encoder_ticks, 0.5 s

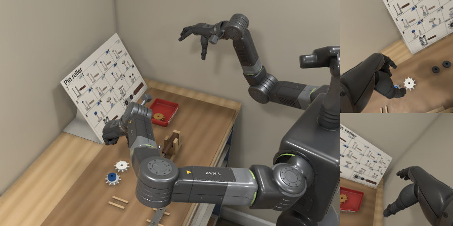R joints 67 13 -17 100 14 -102 19, 598 -182 331, 38 -1 -92, 92 0 38, 96, tips 15 -12 123, 21 106 124, 4 106 125, -13 107 122, -28 104 102. L joints 108 47 -110 93 70 -58 72, 593 246 145, 3 -15 -99, -96 -26 1, 42, tips 15 -8 124, 15 -86 125, 6 -44 74, -10 -40 66, -21 -39 60. Torso joints 317. Base. Camera -148 914 1100, 47 -61 -64, -78 -62 1
2813,2194,1855,3187,2210,887,2261,96,15,-12,123,21,106,124,4,106,125,-13,107,122,-28,104,102,3271,2586,801,3101,2839,1384,2866,42,15,-8,124,15,-86,125,6,-44,74,-10,-40,66,-21,-39,60,317,0,0,2048

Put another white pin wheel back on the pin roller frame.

2814,2194,1856,3187,2210,887,2260,96,15,-12,123,21,106,124,4,106,125,-13,107,122,-28,104,102,3173,2570,764,3082,2724,1473,2955,42,15,-8,124,15,-86,125,6,-44,74,-10,-40,66,-21,-39,60,317,0,0,2048
